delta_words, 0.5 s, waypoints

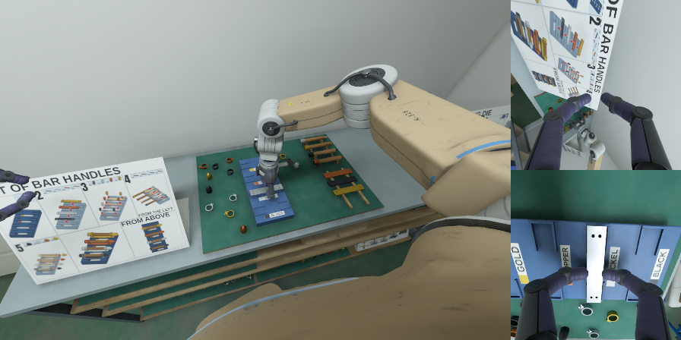R 42 568 396, 0 100 0, 25 0 -97, 18, tips 0 -19 130, 0 16 131. L -438 286 202, 22 67 71, -34 -64 70, 14, tips 0 16 146, 0 -15 147. Base. Head -26 49. Camera 1416, 0 75 66, 100 0 0

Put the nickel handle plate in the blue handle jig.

R right 2 away 1 tipaway 0 close 15t500506497i500488494 L right 0 tipaway 0 close 1t500500500i500500500 B500500500
